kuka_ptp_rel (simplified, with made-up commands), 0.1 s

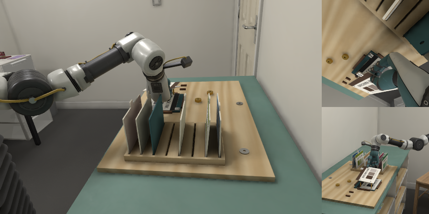R joints 71 -11 43 22 -84 132, 753 1 108, 50 82 -29, -15 -25 -96, 0, tips 15 41 123, 24 52 125, 7 53 125, -10 43 56, -22 42 51. Torso joints 255. Base. Camera 478 -728 404, 29 86 -43, 93 -35 -9

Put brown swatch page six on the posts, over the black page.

PTP_REL {A1 -0.17, A2 0.17, A3 -0.03, A4 0.37, A5 -0.39, A6 0.17}
